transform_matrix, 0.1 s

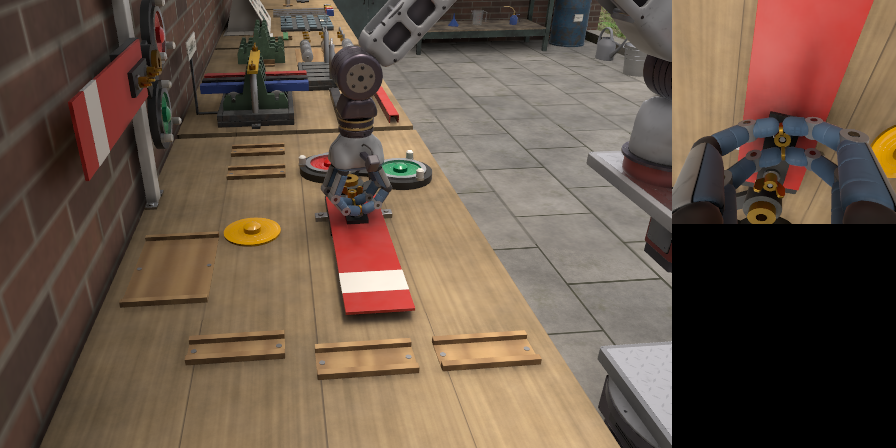R 903 53 38, 0 0 -100, 97 26 0, 2, tips 18 -12 130, 18 7 131, -18 8 131, -18 -10 131. Base. Camera 1018 1017 522, -7 -88 -47, -100 9 -1
matrix: -0.258 0.966 -0.004 0.903 0.966 0.258 0.000 0.053 0.001 -0.004 -1.000 0.038; gripper: 0.002; thumb: 0.018 -0.012 0.130; index: 0.018 0.007 0.131; middle: -0.018 0.008 0.131; ring: -0.018 -0.010 0.131
base: 0.000 0.000 0.000

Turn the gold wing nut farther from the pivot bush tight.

matrix: -0.069 0.998 -0.004 0.903 0.998 0.069 0.001 0.053 0.001 -0.004 -1.000 0.037; gripper: 0.000; thumb: 0.018 0.001 0.122; index: 0.018 -0.008 0.119; middle: -0.018 -0.009 0.118; ring: -0.018 0.008 0.118
